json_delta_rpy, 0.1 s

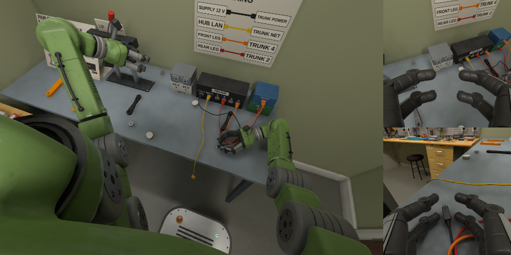R 482 16 787, -44 83 -36, 88 47 0, 24, tips 18 -20 146, 18 20 146, -18 20 147, -18 -20 147. L 544 389 1105, 71 -30 -64, -39 -92 0, 32, tips 18 24 130, 18 -24 131, -18 -24 131, -18 23 131. Base. Camera 99 25 1490, 50 19 -84, 35 -94 0

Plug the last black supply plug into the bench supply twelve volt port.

{"right": {"grip": 0.13, "thumb": {"thumb_x": 0.0, "thumb_y": 3.0, "thumb_z": 0.0}, "index": {"index_x": 0.0, "index_y": -3.0, "index_z": 0.0}, "middle": {"middle_x": 0.0, "middle_y": -1.8, "middle_z": 0.0}, "ring": {"ring_x": 0.0, "ring_y": 2.0, "ring_z": 0.0}}}
